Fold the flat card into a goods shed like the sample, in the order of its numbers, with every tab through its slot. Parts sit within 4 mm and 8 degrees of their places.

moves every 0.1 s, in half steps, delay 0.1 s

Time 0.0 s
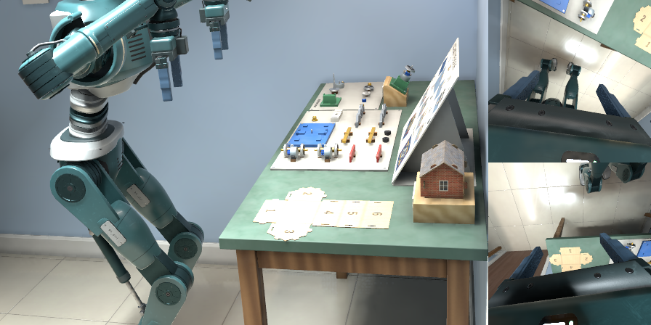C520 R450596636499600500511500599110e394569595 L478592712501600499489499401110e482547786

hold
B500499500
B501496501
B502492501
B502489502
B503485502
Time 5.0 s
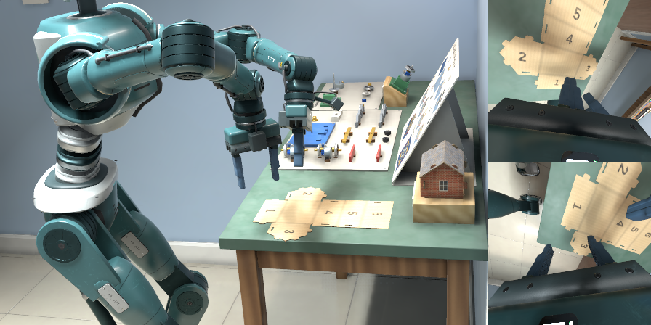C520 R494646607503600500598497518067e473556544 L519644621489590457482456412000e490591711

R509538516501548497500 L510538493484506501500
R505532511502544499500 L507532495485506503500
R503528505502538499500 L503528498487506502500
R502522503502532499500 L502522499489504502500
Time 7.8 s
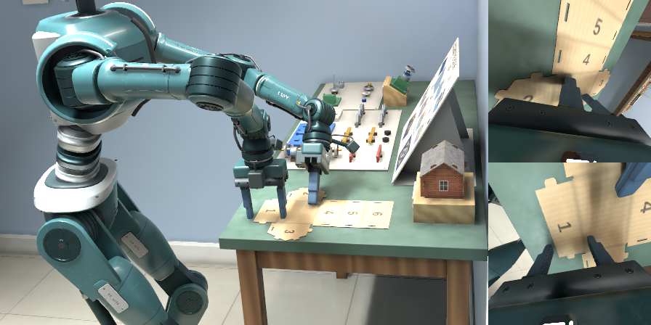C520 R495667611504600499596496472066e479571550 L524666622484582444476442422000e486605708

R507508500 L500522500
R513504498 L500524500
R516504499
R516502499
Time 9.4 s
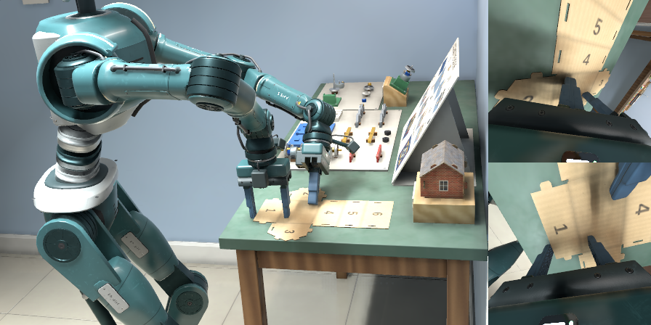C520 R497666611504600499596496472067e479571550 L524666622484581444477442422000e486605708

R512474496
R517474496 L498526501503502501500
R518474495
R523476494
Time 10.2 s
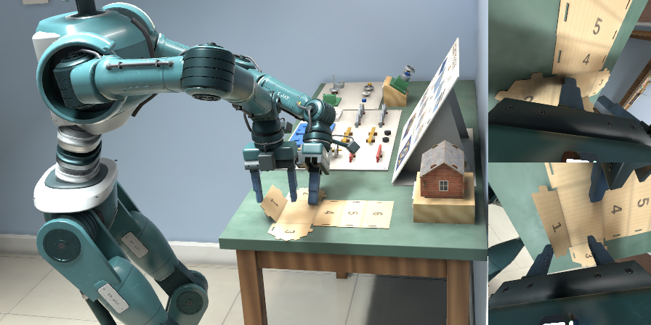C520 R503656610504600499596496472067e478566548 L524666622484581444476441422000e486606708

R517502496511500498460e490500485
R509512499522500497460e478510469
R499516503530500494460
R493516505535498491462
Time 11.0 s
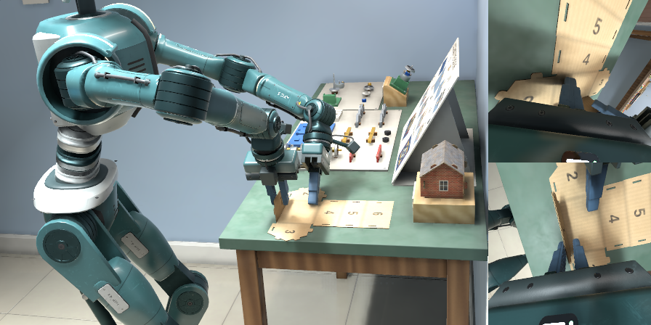C520 R503658611512592537596499472007e463575531 L524666622483581444476441423000e486606708

R499506503520500498500
hold
hold
R502502499
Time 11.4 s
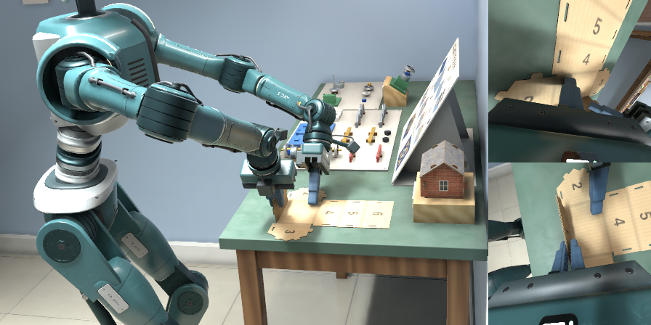C520 R502659612513586548596501472007e460577528 L524666622483581444476441423000e486606708

R502502499500500500493
hold
hold
hold
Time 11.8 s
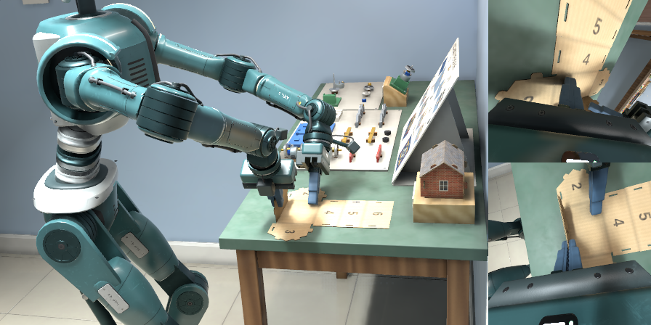C520 R502659612514586548596500472001e460577528 L524666622483581444476441423000e486606708

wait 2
L499510503
L500496507504500499500
L505484535511500498500
L509476566517500496500
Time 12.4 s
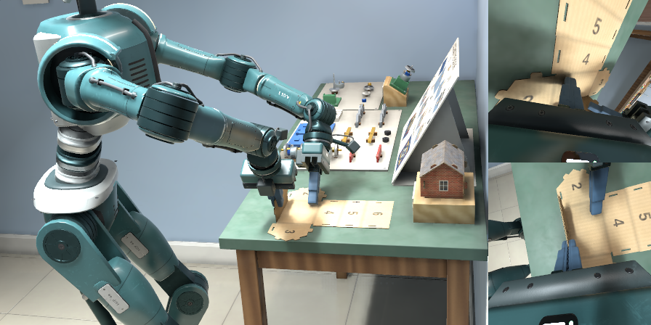C520 R502659612514586549596501472001e460577528 L524665624483582446476443421000e486604711

L512478584518500495500
L512490591518500495500
L512500591515500494500e495474557
L511506583512500496500
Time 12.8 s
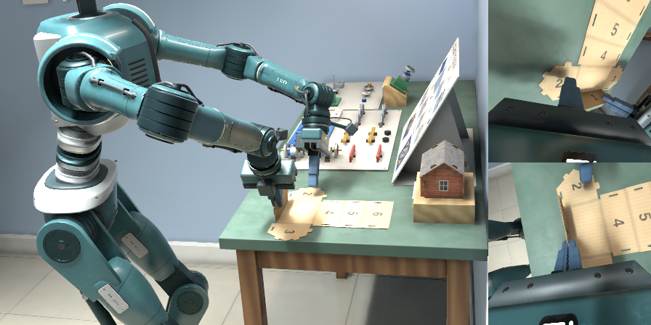C520 R502659612514586548596501472001e460577528 L527661642487589457474455414000e486598724

R499502498504500499500 L509516562511500498500
R499500498511500498500 L506522540511500498500
R499498496512500496500 L501520516
R499498496511500498500 L499516498
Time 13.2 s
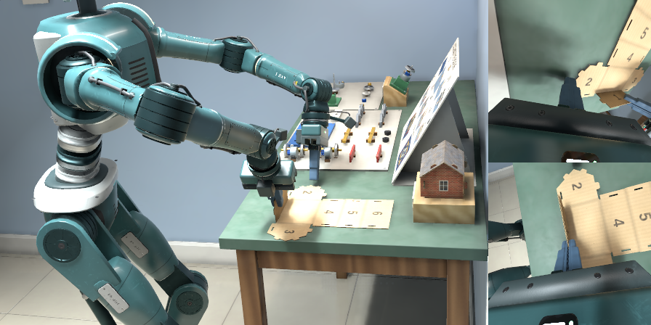C520 R502659611515584553596501472001e457578526 L528664654489593464473462411000e485597728

R499500498506500498500 L495508486
L495500479
L494492480
L495486486
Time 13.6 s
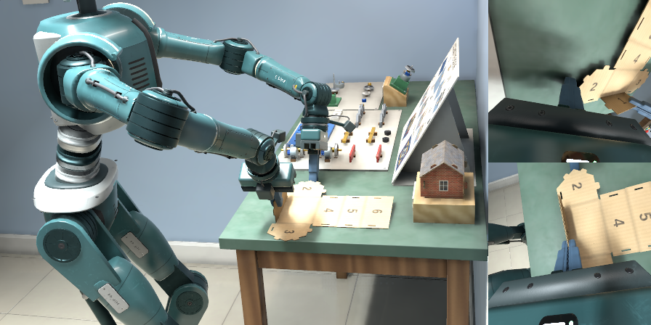C520 R502658611516582556596501472001e456578525 L527665651489593464473462411000e486597726

L498476489494500502500
L495470486488502504500
R501502502498500501500 L493470483482502505500
R502504503497500502500 L491474477478500508500
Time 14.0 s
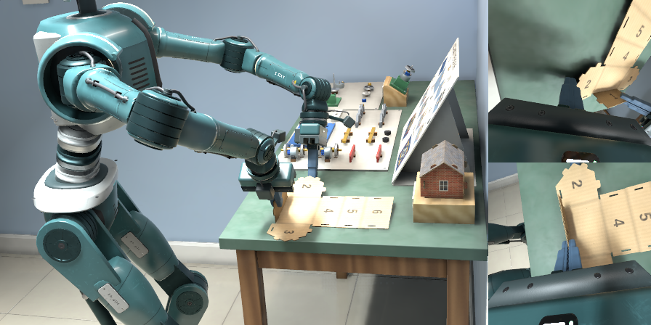C520 R502658611516582555596501472001e456578525 L527660649488590459473457414000e485597727

R503504505494500502500 L491480472480500506500
R501504504494500502500 L492484471482500505500
R501504504494500502500 L491490470486500505500
R501504504 L490498471
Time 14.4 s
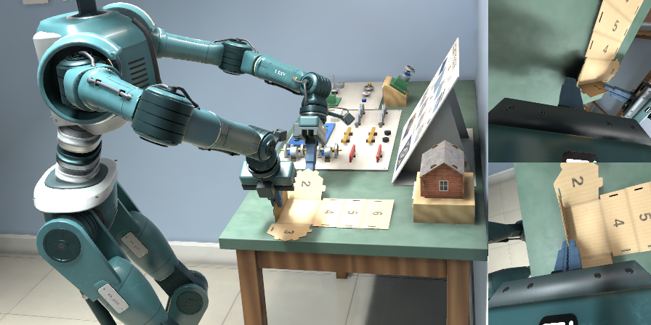C520 R502659611514585551596501471001e459577527 L525656643484583447476444421000e484599727

R501504504497498502500 L481504476498500501500
R499506503 L473510482
R501506502498500501500 L473512485
R500508500 L475512485
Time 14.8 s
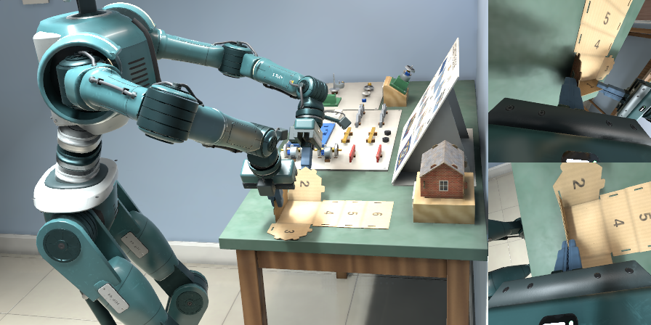C520 R502659612513586549596501472001e460577528 L520657638483582445476443422000e484601727

L483510485
L488506486
L494504487
L496502488
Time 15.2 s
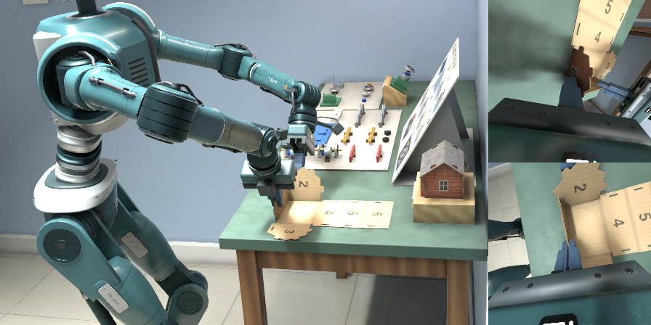C520 R502659612513586548596501472001e460577528 L517658635483582445476443421000e484602726

L498502489
L498502489
hold
hold
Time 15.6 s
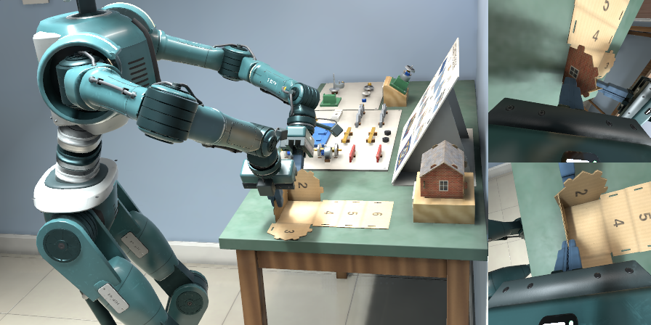C520 R502659612513586548596501472001e460577528 L516659634484582446476443421000e484602725

L503496508500500493500
L505490521502500482528
L503478529509498474500
L498470528516496470500
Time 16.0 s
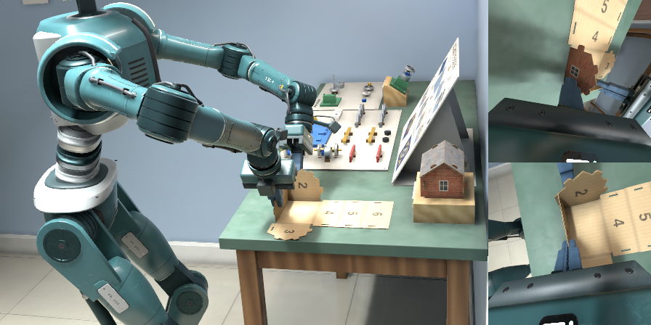C520 R502659612513586548596501472001e460577528 L517657637491584447471447420006e484598730

L492464520518496466500
L488464511518494466500
L484470499518492466500
L483478490516492467500
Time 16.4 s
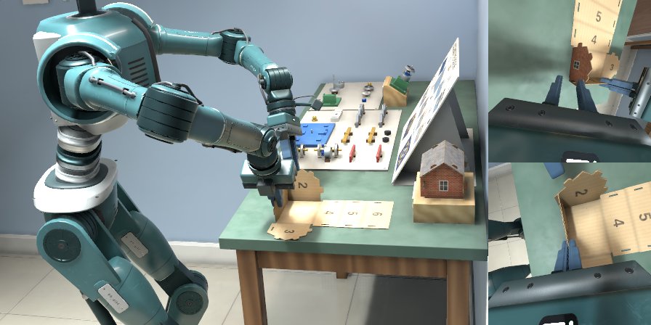C520 R502659612513586548596501472001e460577528 L514649640516590459463467413028e485589733

L485488481516490467500
L488496479516488467500
L492504478515486468500
L499510484513486467500
